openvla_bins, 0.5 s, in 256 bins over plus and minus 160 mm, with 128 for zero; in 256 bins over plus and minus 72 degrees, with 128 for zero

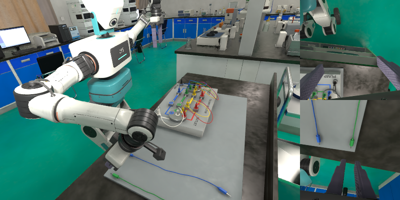R -128 208 546, -44 58 68, -47 50 -73, 21. L 54 -390 1103, 8 85 52, 31 -52 80, 128. Base. Camera 558, -8 -85 -52

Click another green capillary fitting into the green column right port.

131 155 144 128 129 128 41 128 128 128 128 128 128 255 128 128 128
